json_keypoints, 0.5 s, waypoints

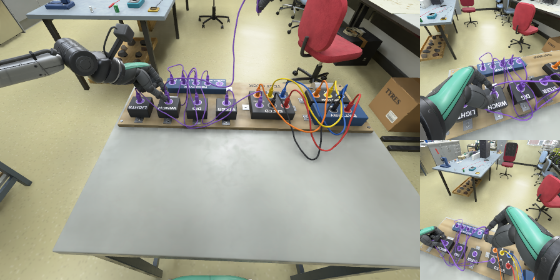R 619 -107 292, 4 54 -84, 100 -6 1, 2, tips 14 35 125, 16 59 126, 7 45 65, -10 42 58, -22 41 53. L 605 131 70, -5 -57 -82, -100 -1 7, 2, tips 16 -34 124, 17 -58 126, 7 -45 63, -10 -43 56, -22 -42 51. Base. Head 0 40. Camera 161 0 401, 64 0 -77, 0 -100 0
{"right": {"points": [615.0, -171.4, 393.1, 608.3, -106.3, 291.9, 630.4, -107.5, 292.1], "thumb": [13.7, 34.7, 124.9], "index": [15.7, 58.8, 126.5], "middle": [6.9, 44.8, 65.2], "ring": [-9.9, 42.2, 58.1], "little": [-21.7, 41.1, 52.7]}, "left": {"points": [611.2, 200.0, 167.8, 594.5, 131.1, 70.4, 616.2, 131.3, 69.0], "thumb": [15.5, -34.5, 124.2], "index": [17.3, -57.8, 126.0], "middle": [6.9, -44.7, 63.0], "ring": [-9.7, -43.0, 55.9], "little": [-21.6, -41.7, 50.8]}, "base": [0.0, 0.0, 0.000], "head": [0.000, 0.697]}

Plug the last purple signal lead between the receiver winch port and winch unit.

{"right": {"points": [616.4, -171.6, 392.2, 610.5, -106.5, 291.1, 630.5, -107.6, 291.2], "thumb": [15.8, 44.2, 122.3], "index": [16.7, 48.7, 123.4], "middle": [6.8, 44.8, 64.6], "ring": [-9.9, 42.2, 58.0], "little": [-21.2, 41.0, 52.5]}, "left": {"points": [610.5, 196.2, 164.0, 595.3, 127.8, 66.1, 615.2, 128.8, 64.3], "thumb": [16.4, -49.2, 119.2], "index": [18.4, -41.9, 119.7], "middle": [6.8, -44.7, 63.5], "ring": [-9.8, -43.2, 55.7], "little": [-20.9, -41.9, 51.5]}, "head": [0.003, 0.695]}
